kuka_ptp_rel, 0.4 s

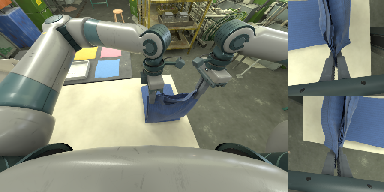R joints 88 57 -77 139 106 -100 -13, 376 -259 1157, -14 -1 -99, 98 13 -14, 8. L joints 92 10 -82 126 102 -91 33, 351 -38 1157, -14 -2 -99, -98 -13 14, 8. Torso joints 848. Base. Head 0 58. Camera 125 -2 1558, 53 0 -85, 0 -100 0

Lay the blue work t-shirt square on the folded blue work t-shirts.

R: PTP_REL {A1 -1.82, A2 -1.99, A3 -1.40, A4 -5.00, A5 -1.56, A6 -0.75, A7 -3.02}
R: GRIP(6.3)
L: PTP_REL {A1 -2.31, A2 2.15, A3 -0.62, A4 -4.77, A5 -0.23, A6 -0.43, A7 -6.95}
L: GRIP(6.1)
